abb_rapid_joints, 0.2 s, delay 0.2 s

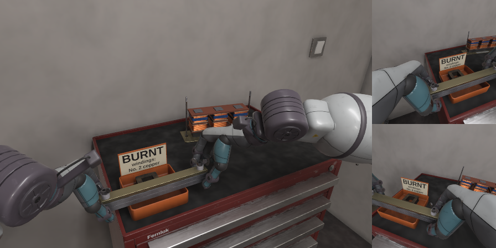R joints 124 31 -77 111 -116 67 -100, 734 121 49, -6 42 -90, 98 19 3, 23, tips 21 28 154, 22 88 155, 8 54 93. L joints 145 84 -99 121 81 -56 61, 687 356 47, 10 -41 -91, -98 -19 -3, 24, tips 22 -27 153, 22 -88 155, 9 -54 93. Torso joints 300. Camera 235 292 455, 86 -23 -45, -25 -97 0
T_ROB_R: MoveAbsJ [123.9,31.4,-77.2,110.5,-116.1,67.1,-100.2], vmax, fine, tool0;
T_ROB_R: g_MoveTo 22.8;
T_ROB_R: Set_thumb [21.5,28.0,153.5];
T_ROB_R: Set_index [22.3,88.2,154.7];
T_ROB_R: Set_middle [8.3,54.2,93.1];
T_ROB_L: MoveAbsJ [144.6,83.7,-98.7,121.0,80.6,-55.9,60.7], vmax, fine, tool0;
T_ROB_L: g_MoveTo 23.5;
T_ROB_L: Set_thumb [21.5,-27.3,153.2];
T_ROB_L: Set_index [22.1,-88.2,154.8];
T_ROB_L: Set_middle [8.8,-54.3,93.0];
Set_torso [300.1];

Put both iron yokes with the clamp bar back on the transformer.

T_ROB_R: MoveAbsJ [123.9,31.4,-77.2,110.6,-116.2,67.1,-100.2], vmax, fine, tool0;
T_ROB_R: g_MoveTo 14.4;
T_ROB_R: Set_thumb [21.5,33.5,153.5];
T_ROB_R: Set_index [22.3,83.2,154.7];
T_ROB_R: Set_middle [8.1,54.3,93.2];
T_ROB_L: g_MoveTo 15.1;
T_ROB_L: Set_thumb [21.5,-32.8,153.2];
T_ROB_L: Set_index [23.1,-83.7,154.8];
T_ROB_L: Set_middle [8.7,-54.5,93.5];
